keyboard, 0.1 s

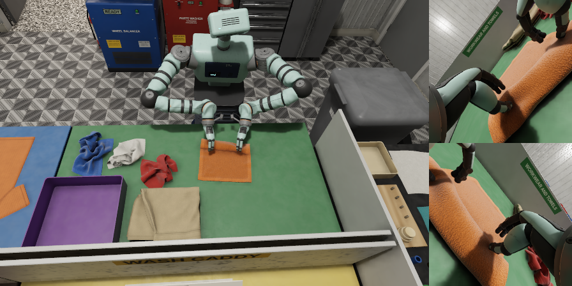R 33 1116 769, -1 97 -24, 10 -24 -97, 24, tips 13 22 105, 18 58 105, 3 59 105. L 184 1115 768, -2 93 -37, 20 37 91, 28, tips 13 -19 104, 18 -60 105, 3 -60 105. Base. Camera 1953, 4 81 58, 100 -5 0

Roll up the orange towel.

R> d1 k1 x1 thumb 0 1 -1 index -1 -1 0 middle 0 -2 1 L> w2 k1 x8 thumb 1 -5 -1 index 0 2 -1 middle 0 1 -1
